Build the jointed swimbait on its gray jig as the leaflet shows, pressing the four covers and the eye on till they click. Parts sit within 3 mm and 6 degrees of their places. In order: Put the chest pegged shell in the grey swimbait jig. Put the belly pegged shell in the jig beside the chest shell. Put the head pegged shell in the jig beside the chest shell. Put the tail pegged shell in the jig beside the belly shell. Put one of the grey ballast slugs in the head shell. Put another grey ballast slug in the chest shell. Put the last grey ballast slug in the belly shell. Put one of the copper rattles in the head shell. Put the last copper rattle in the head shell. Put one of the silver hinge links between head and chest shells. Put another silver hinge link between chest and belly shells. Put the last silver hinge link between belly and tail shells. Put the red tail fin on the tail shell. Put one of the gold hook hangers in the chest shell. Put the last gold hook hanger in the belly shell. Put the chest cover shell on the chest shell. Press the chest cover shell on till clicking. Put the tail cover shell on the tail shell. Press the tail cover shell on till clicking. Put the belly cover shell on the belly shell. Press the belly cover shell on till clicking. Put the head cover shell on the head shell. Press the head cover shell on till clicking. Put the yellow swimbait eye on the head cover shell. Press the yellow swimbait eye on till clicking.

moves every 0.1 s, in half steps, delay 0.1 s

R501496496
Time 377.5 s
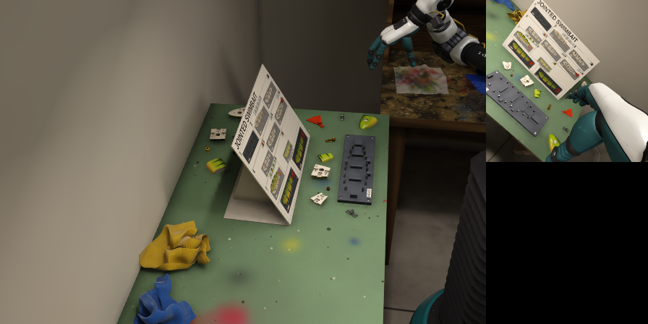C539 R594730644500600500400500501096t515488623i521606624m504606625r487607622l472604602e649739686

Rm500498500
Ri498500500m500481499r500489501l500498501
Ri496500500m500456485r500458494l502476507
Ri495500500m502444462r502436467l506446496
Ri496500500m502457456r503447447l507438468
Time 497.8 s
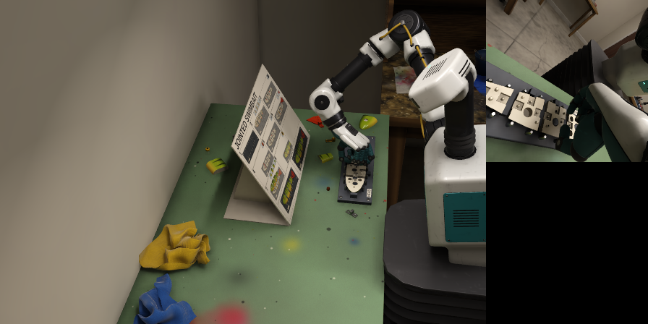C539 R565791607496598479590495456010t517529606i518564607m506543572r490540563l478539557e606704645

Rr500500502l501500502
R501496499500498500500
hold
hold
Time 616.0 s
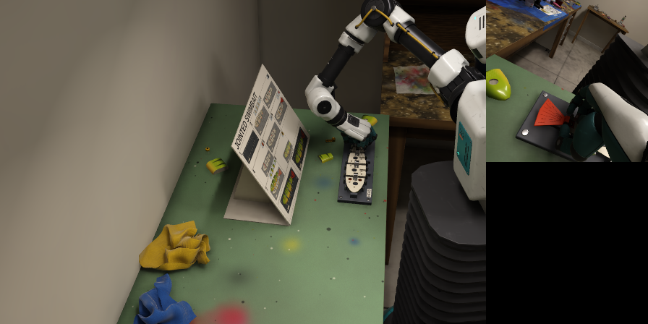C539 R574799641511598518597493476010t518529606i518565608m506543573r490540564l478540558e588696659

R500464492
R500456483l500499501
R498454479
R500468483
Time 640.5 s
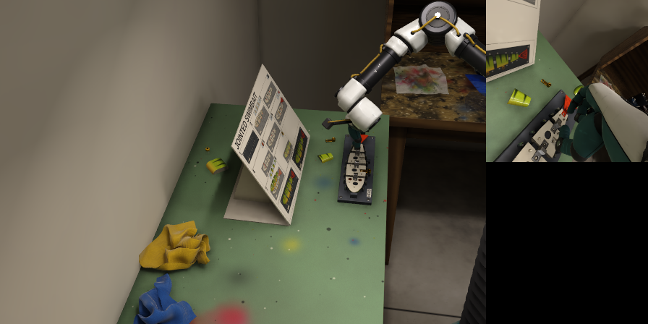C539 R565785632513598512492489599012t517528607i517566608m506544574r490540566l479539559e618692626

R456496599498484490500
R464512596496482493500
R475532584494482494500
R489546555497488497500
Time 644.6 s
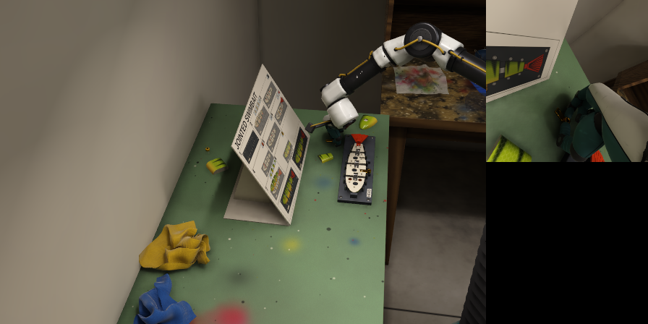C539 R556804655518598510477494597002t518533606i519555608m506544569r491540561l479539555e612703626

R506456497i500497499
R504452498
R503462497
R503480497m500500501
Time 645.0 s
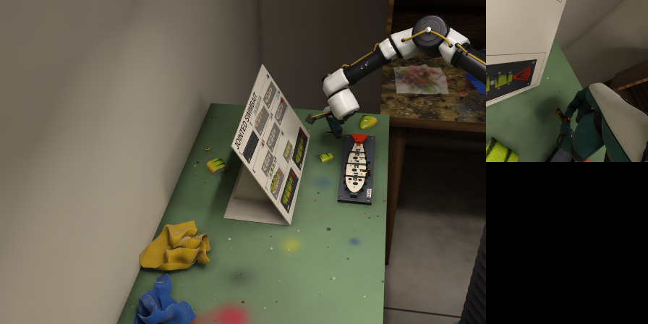C539 R556796655518598510477494597002t518533606i519555608m506544567r490541560l479540554e618701630

R503492500
hold
hold
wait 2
R506494497
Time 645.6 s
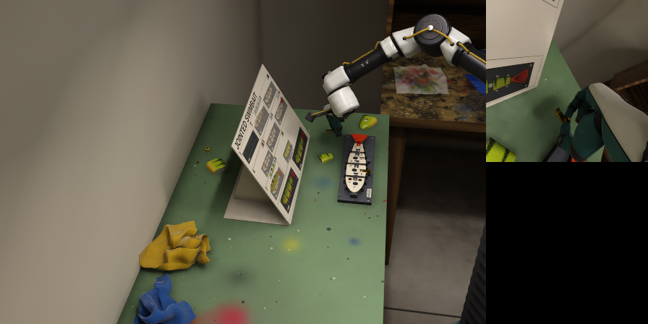C539 R556796655518598510477494597002t518533606i519555608m506544568r490541560l479540554e618701630

hold
hold
hold
R503474497
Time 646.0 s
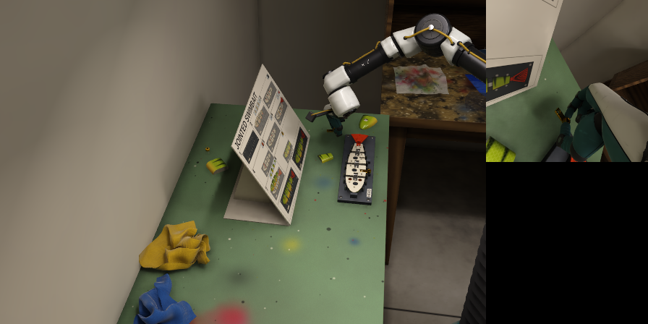C539 R557795655518598510477494597002t518533606i519555608m506544568r490541560l479540554e618701631

R505456491t499500500
R522454466501504499500
R541468437501510496500
R553480418500512497500
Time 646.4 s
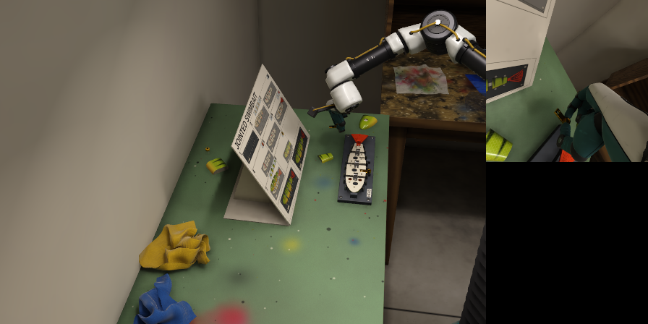C539 R561788648519598510480494598003t517532606i519555608m506544568r490541560l479540554e623700634

R562488412497514497500
R566496411497512497500
R566500414496510499500
R558512425496508502500t500501499i501496498
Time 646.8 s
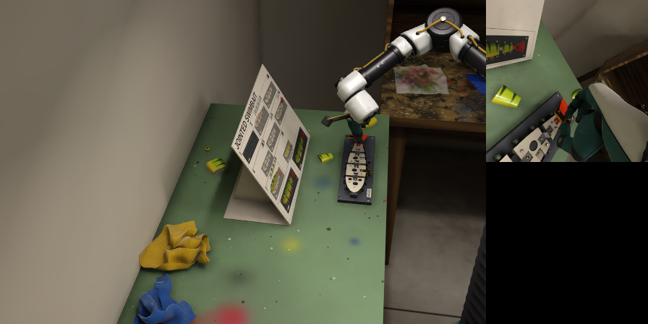C539 R573787630521598507488495599003t517532606i519555608m506544568r490541560l479540554e626700635

R543526444t500503499i501495497m500500499
R526534467497502500500r500501499
R511534483i500496498l500500499
R503520494t500501499
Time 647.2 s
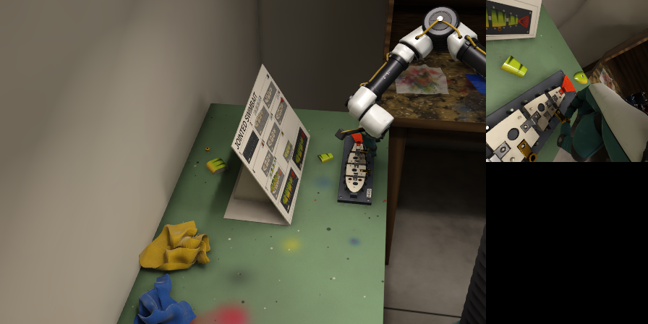C539 R579794622520598505490497599001t517533607i519555608m506544567r490541559l479540554e621697631

R501504499i501496498
Rr500500501l501500501
Rm500500501
R501498499
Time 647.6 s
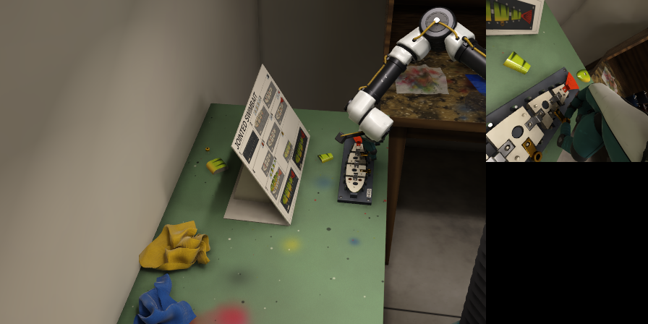C539 R579795622520598505490497599002t517533607i519555608m506544567r490542560l479540554e620697631

R501502499501506501500
R501506499503512503500
R501508499504512501500
R501508499503508500500
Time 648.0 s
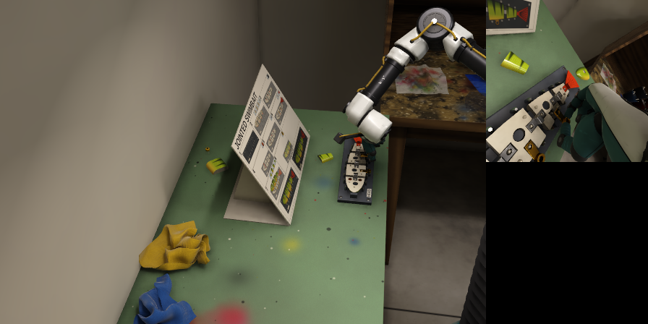C539 R579797622520598505496496600002t517533607i519555608m506544568r490542560l479540555e616695627

R503508497501504501500
R503506500
R503504500
R501500499
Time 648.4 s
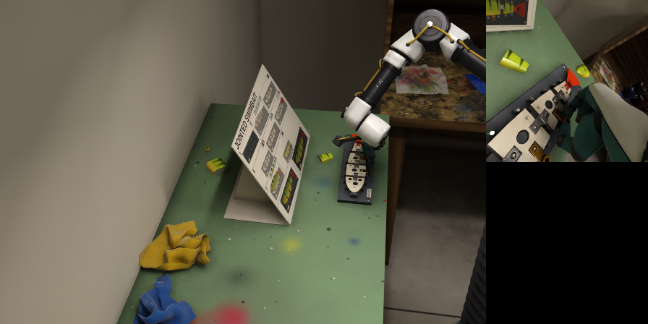C539 R579799622519598505498495600002t517533607i519555608m506544568r490542560l479540555e614695625

R503500497
R501500496
hold
R501498496
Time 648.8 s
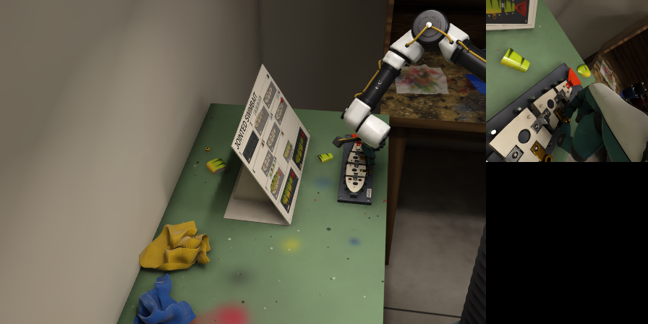C539 R579799621519598505498495600002t517533607i519555608m506544568r490542560l479540555e613695624

R501500499
R503500500
R501500501
hold
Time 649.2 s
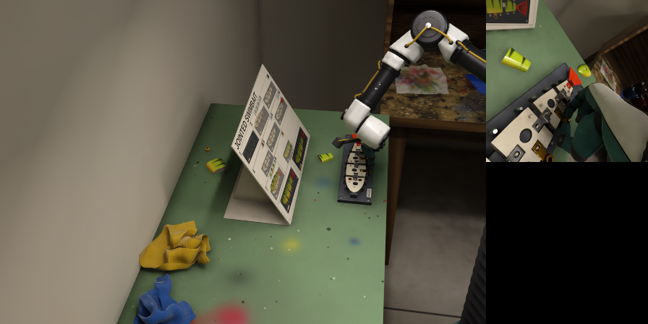C539 R579800621519598505498495600002t517533607i519554608m506544568r490542560l479540555e613695624

hold
R501498499
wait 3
Ri500498499
Rt500501500i500499500
Rt500499500i500501500
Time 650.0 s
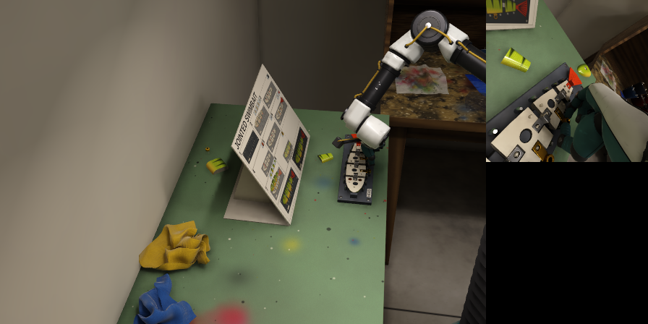C539 R579800621519598505498495600002t517533607i519554608m506544568r490542560l479540555e613694624

Rt500496500i500503500
R503498500t500494500i500505500
Rt500493500i499510500m500500502r500500502l500500502
Rt500495500i498512500l500499503
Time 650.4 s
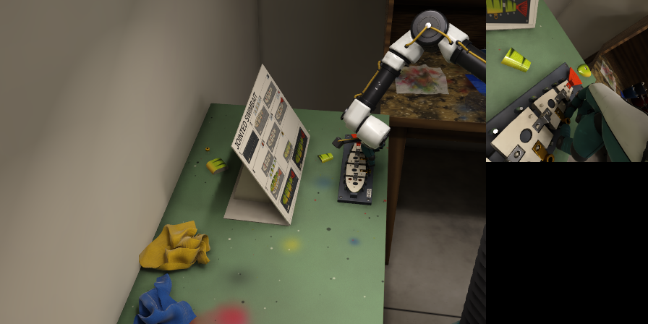C539 R579800621519598505498495600007t517528607i519556607m506544568r490542560l479540555e613695624

Rt501501500i498512501m500500505l500498503
R500496500t501504500i498508501r500500502l500499503
R501490499m500500504r500500502
R503482497t500503499i500499500r500500502
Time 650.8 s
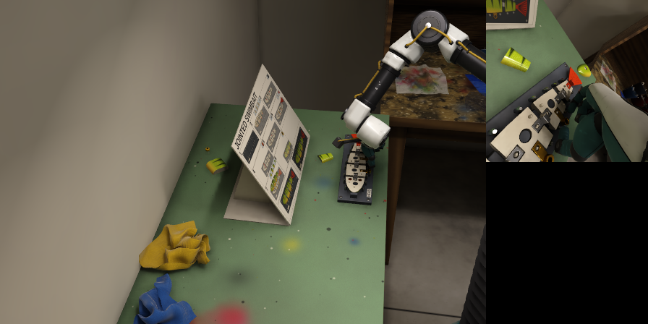C539 R579800622519598505498495600014t517528607i517569608m506543573r490541563l478539558e613695624

R503472497i500496500r500500502
R504462498i501495500r500499501
R503456500r500499501
R501456499r500499501
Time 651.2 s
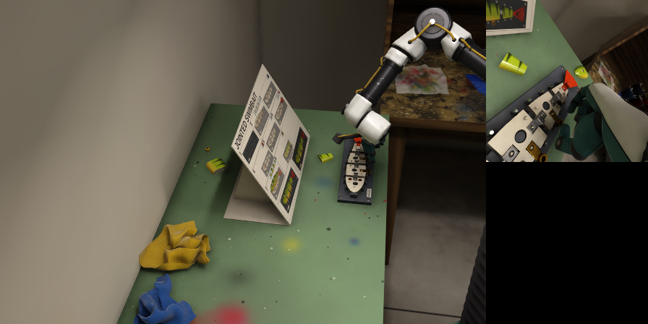C539 R579794621519598505498495600010t518530606i518565608m506543574r490541565l478539559e619695629

R501470499i500499500
hold
hold
hold
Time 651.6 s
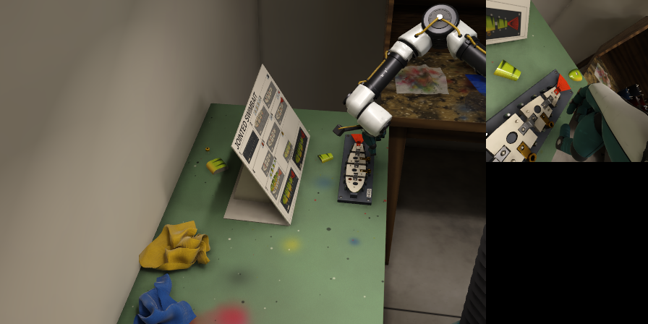C539 R579789622519598505498495600009t517530606i518564608m506543574r490540566l478539559e621695630

hold
hold
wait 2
R493472504503500497500t499489501i498512500
R485444510504500493500t497482508i497522511
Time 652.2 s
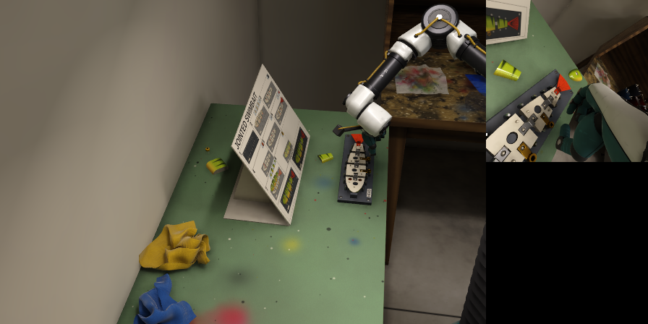C539 R579788622520598506498494600012t517528606i518566608m506543574r490540566l478539559e621694630

R478416515504500487500t496479512
R474400519505502486500t497486510
R472390523504502487500t498493505i500503502
R475388523500502489500
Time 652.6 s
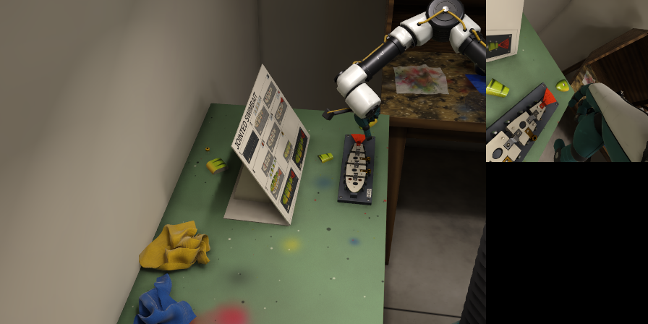C539 R573768626529595509498491600043t514508618i515586619m506543574r490540566l478539559e622686627

R477388525497500492500t500500501
R478384526496500496500t502500500
R479386525496500499500
R482384524494500500500
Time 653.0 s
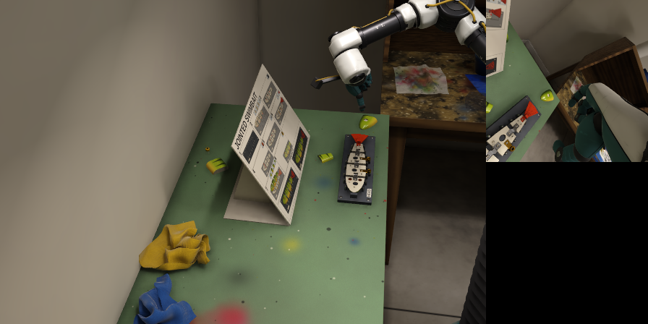C539 R568745632533594506498495600043t515508618i515586619m506543574r490540566l478539559e626678625

R486390523493500504500
R489398523493498507500
R493418519495498509500
R496438513496498507500
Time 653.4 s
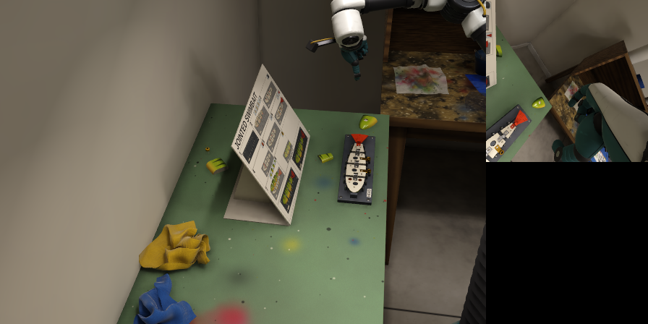C539 R565724637529596501497500600043t515508618i515586619m506543574r490540566l478539559e631672622

R500466506
hold
R501496499501500501500
R501498499
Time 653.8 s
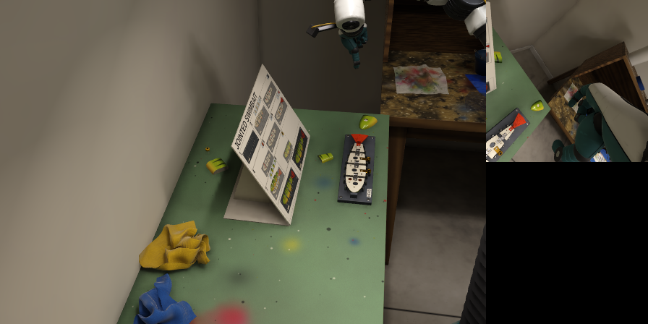C539 R564720637527596500497501600043t515508618i515586619m506543574r490540566l478539559e632671622

hold
B501496504
B502488512
B504479521
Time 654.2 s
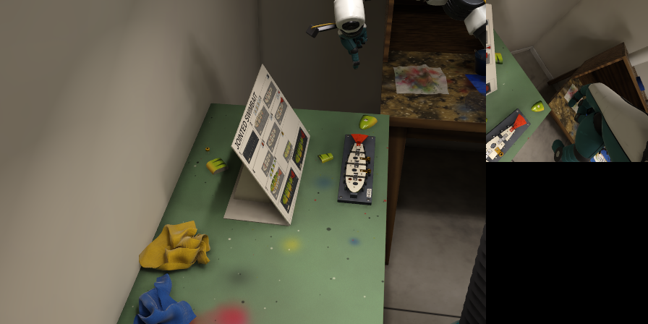C539 R562720637527596501495500600043t515508618i515586619m506543574r490540566l478539559e629671623

B506471529
B509464536
B510458543
B511452549
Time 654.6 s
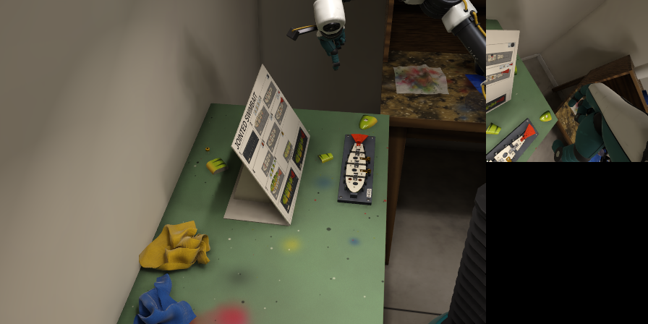C539 R543721637527596503485501599043t515508618i515586619m506543574r490540566l478539559e612671629

B513447554
B514446555
B514444557
B514444557
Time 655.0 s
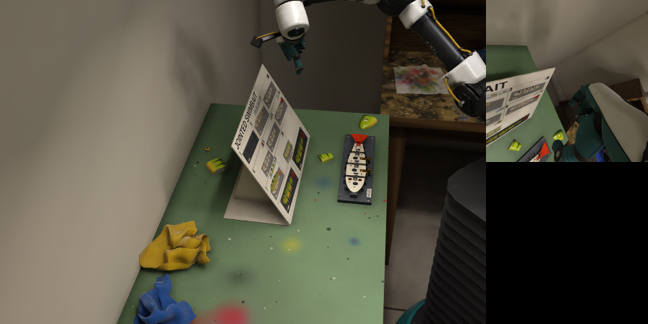C539 R514721631526596508469500595043t515508618i515586619m506543574r490540566l478539559e583671634

B513445556
B513448553
B512452549
B510457544
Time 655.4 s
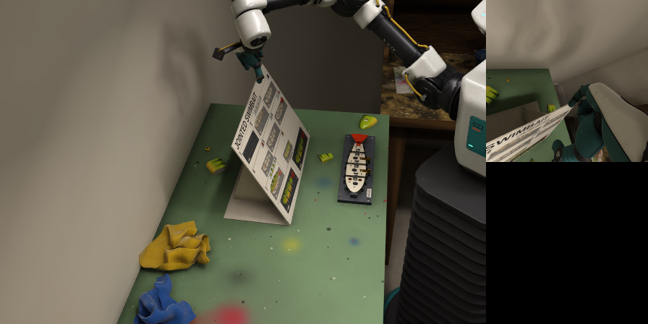C539 R487721621524596512455500589043t515508618i515586619m506543574r490540566l478539559e555670635

B508463538
B507470531
B505479522
B503487514
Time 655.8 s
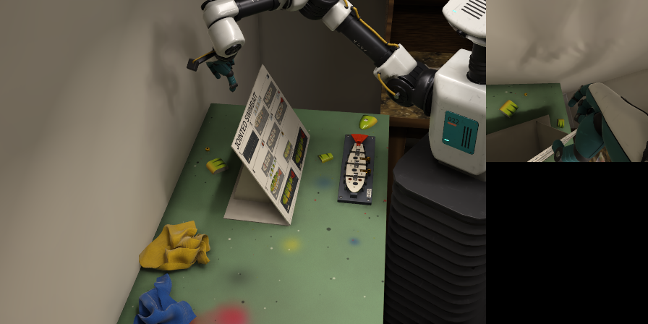C539 R471721613523596514447500585043t515508618i515586619m506543574r490540566l478539559e538670634

hold
hold
hold
hold
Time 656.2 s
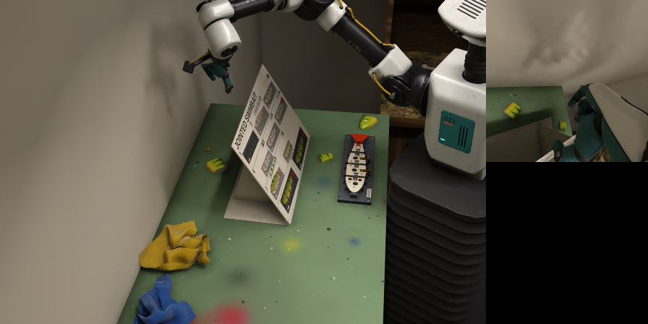C539 R471720612523596515446500584043t515508618i515586619m506543574r490540566l478539559e536670633

hold
hold
hold
hold
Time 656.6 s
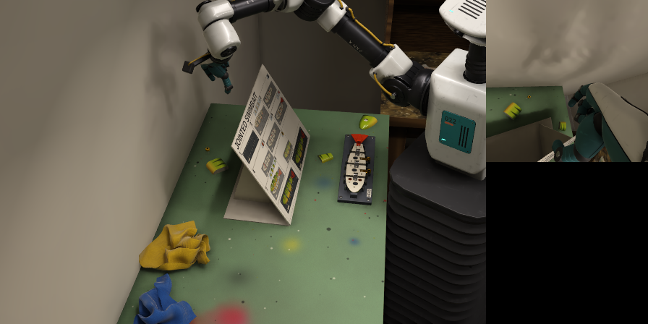C539 R470721612523596514446500584043t515508618i515586619m506543574r490540566l478539559e536671633

R504500501500500500500
R497524506500498494500
R490552510500496489500
R485578516500496483500
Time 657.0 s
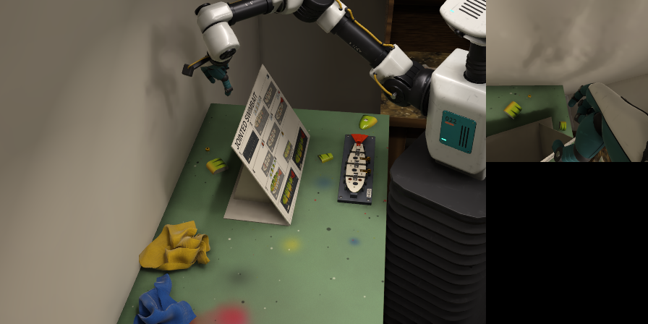C539 R469726613527595515445503583043t515508618i515586619m506543574r490540566l478539559e534673634

R482596519500496480500
R482602522497496480500
R485604524495496485500
R488606527500500494500
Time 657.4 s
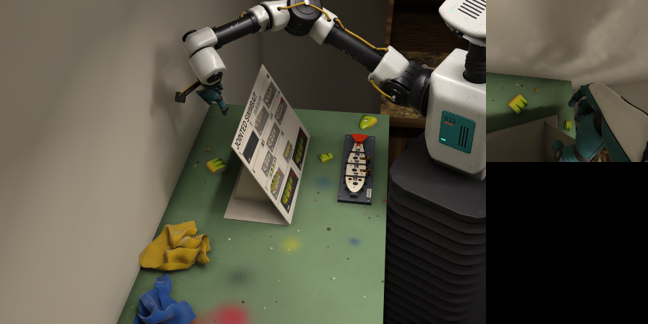C539 R466748618540591514443512582043t515508618i515586619m506543574r490540566l478539559e527684633

R491606527506506503500
R496600524507508507500
R499598524507508510500
R505592524506506511500
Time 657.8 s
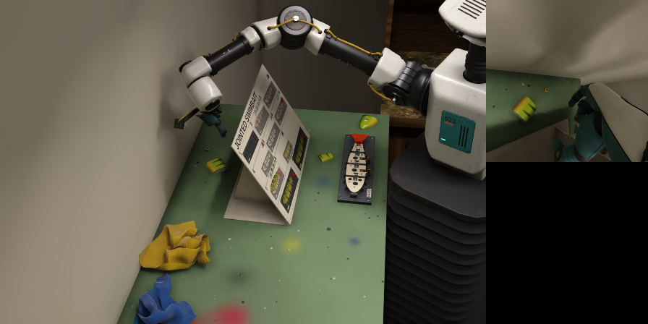C539 R464770623537591516447507585043t515508618i515586619m506543574r490540566l478539559e522693633

R508592524506506511500
R510580521506506508500
R509568517503504506500
R507552510502502504500
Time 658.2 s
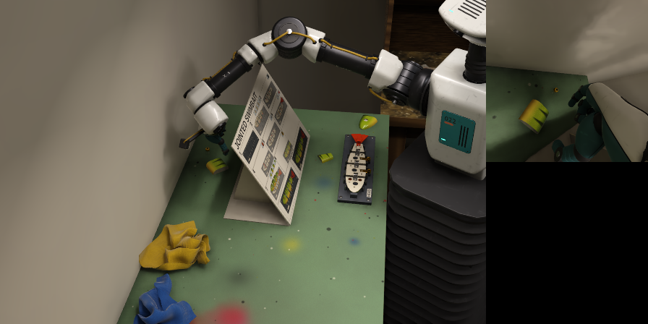C539 R464788628533593518450501587043t515508618i515586619m506543574r490540566l478539559e520700632

R506536506
R504516501
R504502501
hold
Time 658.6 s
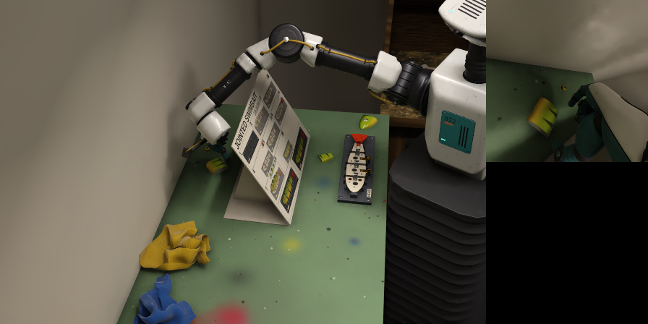C539 R465794628532593518451500587043t515508618i515586619m506543574r490540566l478539559e519701630

hold
hold
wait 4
R504504501500502500500t500504494i500496494
R507514501t500505500i501495500
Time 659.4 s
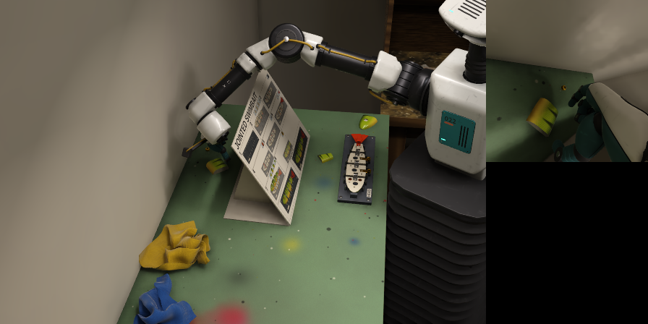C539 R465794628532593518451500587041t515508617i515585618m506543574r490540566l478539559e518702630

R506522503500502500500t500501498i500497495
R504524501499502501500t500502500i500498500
R504524501t500507498i500493498m500500498r500500498l501500499
R506520500t500501499i500499500m501500500r500500501l501500500
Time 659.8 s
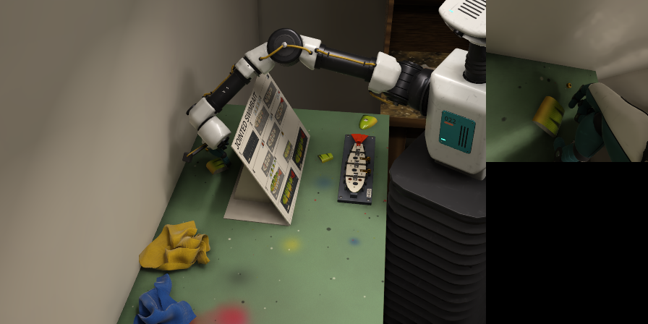C539 R465800629532593517452500588035t515513615i515580615m506544574r490540566l478539559e517704627

R503514500t500505499i501495498m500500498r500500499l500500499
R503510500t500497500i500503500m500500501r500500501l500500501
R503508500t500504499i500497499m500500499r500500498l500500499
R504508501t501508499i501493499m500500497r500500497l501500497
